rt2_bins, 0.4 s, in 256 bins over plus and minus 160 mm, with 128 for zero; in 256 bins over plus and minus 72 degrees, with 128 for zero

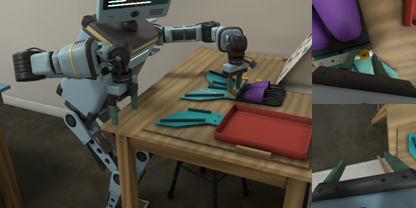R 385 -458 169, 0 0 -100, 0 100 0, 110. L 590 131 63, 1 -1 -100, -47 -88 0, 46. Base. Camera 963 -1298 703, -43 79 -44, 88 47 -3

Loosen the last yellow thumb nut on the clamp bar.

0 128 128 128 128 128 128 0 128 128 122 128 128 128 149 128 128 128
